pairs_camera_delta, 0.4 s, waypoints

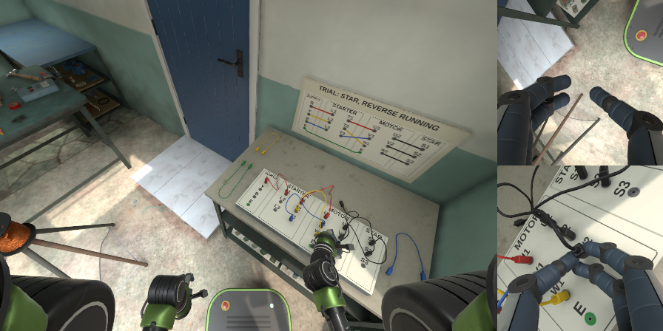R 332 299 758, 60 23 77, 7 94 -34, 0, tips 0 -10 145, 12 12 147, -12 -3 142. L -221 448 733, -7 20 98, 16 97 -19, 21, tips 0 20 145, 12 -19 147, -12 -19 147. Base. Head 0 53. Camera 1661, 0 -61 -80

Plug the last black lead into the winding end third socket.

R: position x=+2 y=+0 z=+1 thumb thumb_x=+0 thumb_y=+10 thumb_z=-4 index index_x=+0 index_y=-20 index_z=-10 middle middle_x=+0 middle_y=-1 middle_z=+0 | L: position x=+0 y=+0 z=+0 grip=-1 thumb thumb_x=+0 thumb_y=+0 thumb_z=+0 index index_x=+0 index_y=+0 index_z=+0 middle middle_x=+0 middle_y=-1 middle_z=+0 | base forward=+0 left=+0 turn_left=+0.0
